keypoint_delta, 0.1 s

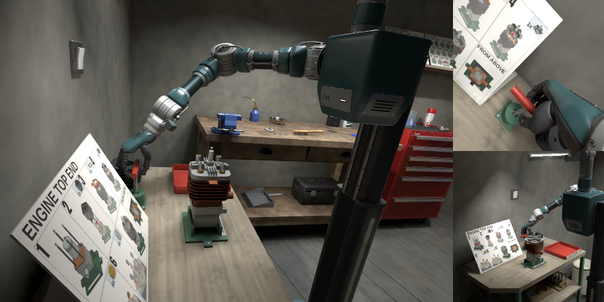R -249 347 758, 4 100 1, -88 4 -48, 30, tips 15 24 125, 21 69 125, 4 69 125, -13 70 122, -28 72 109. Base. Camera 1265, 4 30 95, 99 -12 0

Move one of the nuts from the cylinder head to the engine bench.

R500496500504499503496500499t500500500i500501500m500500500r500500500l500500500 B500500500
